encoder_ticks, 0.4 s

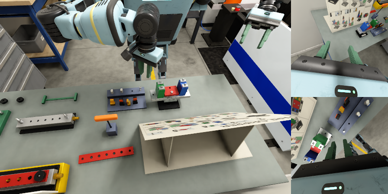R joints 115 30 -81 105 -86 100 115, 462 -108 157, 0 0 -100, -64 -77 0, 24. L joints 79 106 -47 137 -76 40 0, 408 338 230, 63 -44 -64, -57 -82 0, 58. Torso joints 441. Base. Camera 858 -165 566, -56 9 -82, 12 99 2
3353,2388,1130,3240,1072,3183,3356,24,2947,3252,1513,3605,1179,2505,2045,58,441,0,0,2048

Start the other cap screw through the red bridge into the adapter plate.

3312,2427,1113,3285,1036,3158,3258,24,2946,3252,1513,3605,1179,2505,2045,58,441,0,0,2048
